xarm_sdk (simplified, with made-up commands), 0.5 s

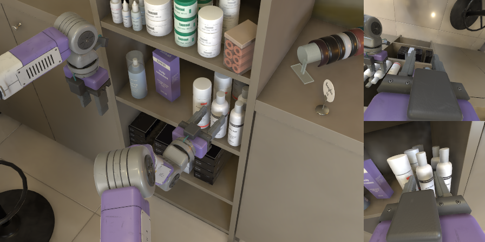R 708 -178 111, 92 -38 0, -38 -92 0, 49. L 589 98 227, 0 0 -100, 32 95 0, 44. Camera -69 -290 1039, 62 16 -77, 22 -97 -2
right.set_servo_cartesian([708.4, -177.9, 110.7, -129.5, -89.8, -73.1])
right.set_gripper_position(440)
left.set_servo_cartesian([589.1, 98.1, 226.8, -179.8, -0.1, 161.2])
left.set_gripper_position(396)

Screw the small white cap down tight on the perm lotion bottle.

right.set_servo_cartesian([650.9, -153.1, 118.8, -46.9, -89.9, -155.8])
left.set_servo_cartesian([589.0, 98.2, 226.9, -179.8, -0.1, 161.2])
